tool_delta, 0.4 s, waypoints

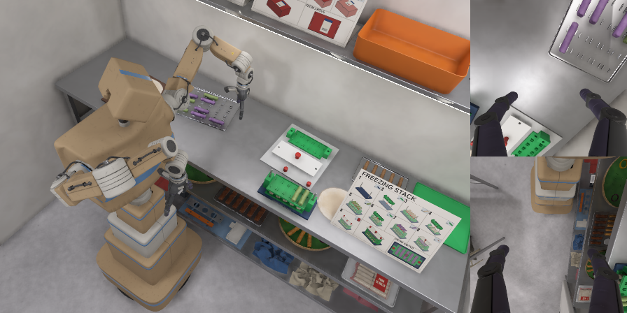R -110 1172 712, 0 100 0, 53 0 85, 126, tips 0 -74 146, 0 74 147. L 137 1243 1308, 0 100 -1, -9 1 100, 104, tips 0 61 146, 0 -60 146. Base. Camera 1414, 7 78 62, 100 -9 0

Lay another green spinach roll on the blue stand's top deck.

R500500500500500500500 L564633502499500448501t500500500i500500500 B500500500
